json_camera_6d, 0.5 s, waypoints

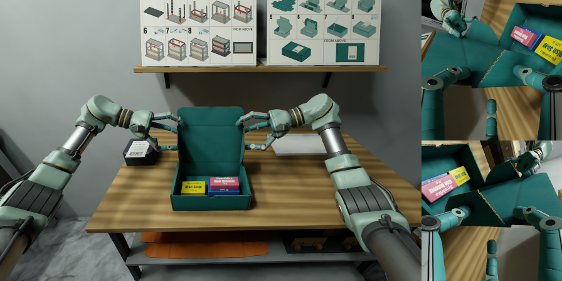R 115 -23 612, -90 29 31, -19 -93 32, 75, tips 0 -46 146, 38 24 147, -39 23 147. L -115 -21 611, 90 28 33, -17 93 -33, 76, tips 0 47 147, 38 -25 146, -39 -23 146. Base. Head 0 33. Camera 517, 0 -84 -55
{"right": {"position": [0.115, -0.023, 0.612], "rotation": [-0.386, -0.235, -0.892, -0.185, -0.928, 0.325], "gripper": 0.075, "thumb": [0.000, -0.046, 0.146], "index": [0.038, 0.024, 0.147], "middle": [-0.039, 0.023, 0.147]}, "left": {"position": [-0.115, -0.021, 0.611], "rotation": [0.398, -0.241, -0.885, -0.167, 0.930, -0.328], "gripper": 0.076, "thumb": [0.000, 0.047, 0.147], "index": [0.038, -0.025, 0.146], "middle": [-0.039, -0.023, 0.146]}, "base": [0.000, 0.000, 0.000], "head": [0.001, 0.574]}

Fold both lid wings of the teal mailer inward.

{"right": {"position": [0.107, -0.024, 0.605], "rotation": [-0.106, 0.000, -0.994, 0.020, -1.000, -0.003], "gripper": 0.076, "thumb": [0.000, -0.047, 0.147], "index": [0.040, 0.024, 0.147], "middle": [-0.040, 0.023, 0.147]}, "left": {"position": [-0.107, -0.023, 0.603], "rotation": [0.126, 0.001, -0.992, 0.035, 0.999, 0.005], "gripper": 0.077, "thumb": [0.000, 0.047, 0.147], "index": [0.039, -0.023, 0.146], "middle": [-0.040, -0.023, 0.146]}, "base": [0.000, 0.000, 0.000], "head": [0.001, 0.574]}
